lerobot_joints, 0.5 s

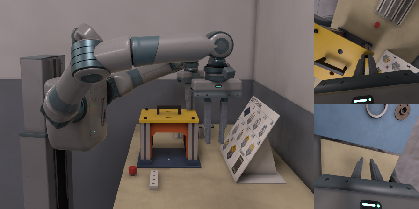R joints 134 45 -128 73 -61 95 92, 646 -447 277, 0 0 -100, -96 -28 0, 26. L joints 111 50 -84 119 113 -102 -150, 480 247 221, 0 0 -100, 67 74 0, 12. Torso joints 553. Base. Camera 720 -1487 580, -22 96 -20, 97 22 0
{"right_j1.pos": 133.7, "right_j2.pos": 45.3, "right_j3.pos": -128.5, "right_j4.pos": 72.8, "right_j5.pos": -61.0, "right_j6.pos": 94.6, "right_j7.pos": 92.0, "right_grip.pos": 20, "left_j1.pos": 111.2, "left_j2.pos": 50.3, "left_j3.pos": -84.4, "left_j4.pos": 119.4, "left_j5.pos": 112.8, "left_j6.pos": -102.1, "left_j7.pos": -149.9, "left_grip.pos": 10, "t1.pos": 552.8, "forward.pos": 0.0, "left.pos": 0.0, "turn_left.pos": 0.0}

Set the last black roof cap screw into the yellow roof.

{"right_j1.pos": 133.8, "right_j2.pos": 45.3, "right_j3.pos": -128.5, "right_j4.pos": 72.8, "right_j5.pos": -61.0, "right_j6.pos": 94.6, "right_j7.pos": 92.0, "right_grip.pos": 20, "left_j1.pos": 110.5, "left_j2.pos": 50.3, "left_j3.pos": -83.5, "left_j4.pos": 119.4, "left_j5.pos": 112.7, "left_j6.pos": -102.6, "left_j7.pos": -155.7, "left_grip.pos": 0, "t1.pos": 552.7, "forward.pos": 0.0, "left.pos": 0.0, "turn_left.pos": 0.0}
